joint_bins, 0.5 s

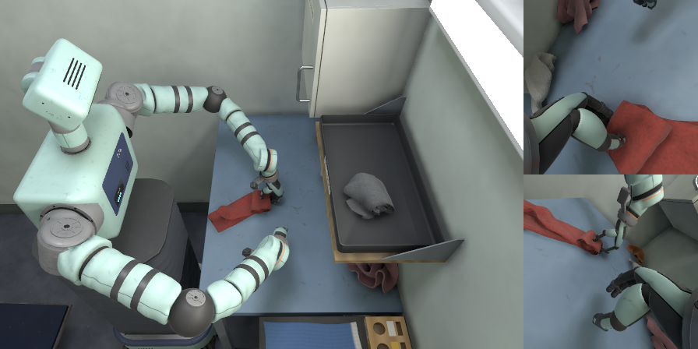R joints 77 44 -93 83 118 -28 -28, 517 -56 63, 3 8 -100, 31 95 9, 40, tips 12 13 104, 17 66 105, 4 66 105. L joints 62 44 -72 87 86 -81 70, 481 155 22, -45 9 -89, -87 17 46, 20, tips 13 -21 105, 17 -55 106, 3 -52 106. Torso joints 285. Base. Camera 488 -590 1072, -2 63 -77, 100 0 -2

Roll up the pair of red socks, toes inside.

128 128 128 128 128 128 128 127 128 128 128 128 128 128 128 128 128 127 129 128 131 123 130 130 0 128 123 128 128 137 127 128 135 128 128 128 128 128
